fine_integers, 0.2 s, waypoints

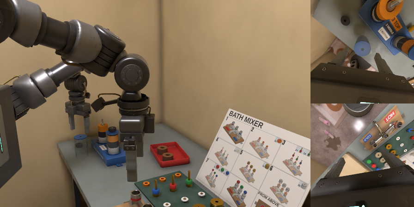R 525 -49 296, 0 0 -100, 0 100 0, 110. L 182 608 134, 0 0 -100, 89 -46 0, 78. Base. Camera 623 -707 623, -7 96 -27, 100 7 -2
52507,-4942,29630,2,-31415,5,11000,18199,60766,13350,-26863,-16239,36,7780,0,0,0

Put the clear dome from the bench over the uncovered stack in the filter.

52486,-4968,29645,1,-31413,2,11000,18240,60690,12628,-26870,-16224,28,7781,0,0,-1
